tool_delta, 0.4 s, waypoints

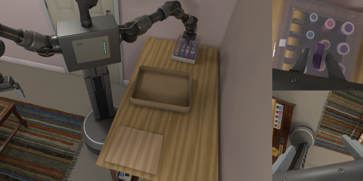R -589 723 576, 0 100 0, -96 0 -29, 110. L 482 1066 1522, 12 94 32, 94 0 -35, 40. Base. Camera 1194, 0 75 66, 100 -1 0

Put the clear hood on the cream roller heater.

R500500500 L512496454 B500500500
